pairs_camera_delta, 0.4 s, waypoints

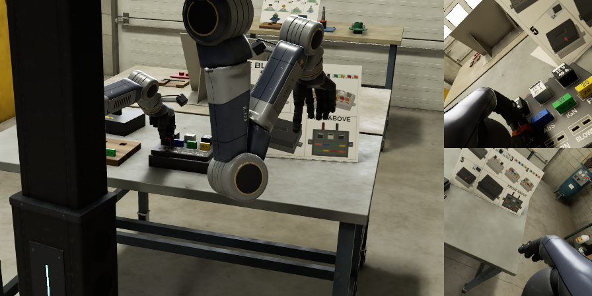R 185 -61 1416, -3 94 34, 44 -29 85, 96, tips 15 -12 123, 21 106 124, 4 106 125, -13 107 122, -28 104 102. L -165 -25 1863, -1 89 45, -29 43 -86, 2, tips 16 -37 123, 25 -55 125, 8 -55 124, -10 -43 56, -22 -41 51. Base. Camera 680, 3 -94 -34

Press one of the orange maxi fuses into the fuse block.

R: position x=+0 y=+0 z=+0 rotation rx=+0.1 ry=+0.0 rz=-0.1 | L: position x=+0 y=+1 z=+0 rotation rx=-1.0 ry=+0.1 rz=+0.1 grip=+1 thumb thumb_x=+0 thumb_y=+1 thumb_z=+0 index index_x=+0 index_y=-1 index_z=+0 middle middle_x=+0 middle_y=-1 middle_z=+0 ring ring_x=+0 ring_y=+0 ring_z=+0 little little_x=+0 little_y=+0 little_z=+1
